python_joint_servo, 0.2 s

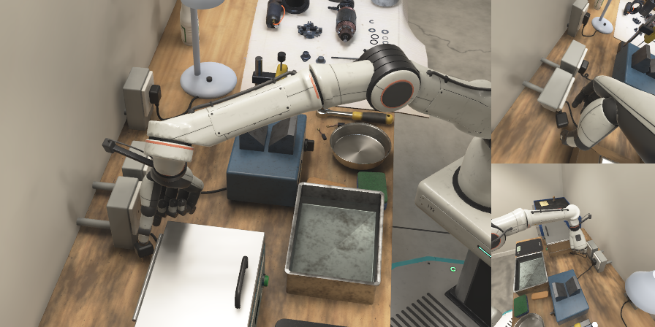R joints 21 52 52 -44 89 101, 751 -330 82, 42 11 -90, -68 -62 -39, 42, tips 21 23 177, 21 110 178, 9 62 105, -14 57 93, -31 56 84. Torso joints 533. Camera 1182 608 1245, -42 -58 -69, -81 59 0
arm.servo_j([0.373, 0.908, 0.910, -0.767, 1.554, 1.758])
arm.gripper.move(0.042)
arm.move_thumb(0.021, 0.023, 0.177)
arm.move_index(0.021, 0.110, 0.178)
arm.move_middle(0.009, 0.062, 0.105)
arm.move_ring(-0.014, 0.057, 0.093)
arm.move_little(-0.031, 0.056, 0.084)
torso.move(0.533)

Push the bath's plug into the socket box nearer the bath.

arm.servo_j([0.351, 0.983, 0.806, -0.827, 1.653, 1.858])
arm.gripper.move(0.035)
arm.move_thumb(0.021, 0.026, 0.177)
arm.move_index(0.021, 0.108, 0.178)
arm.move_middle(0.008, 0.062, 0.105)
arm.move_ring(-0.014, 0.057, 0.094)
arm.move_little(-0.030, 0.056, 0.084)
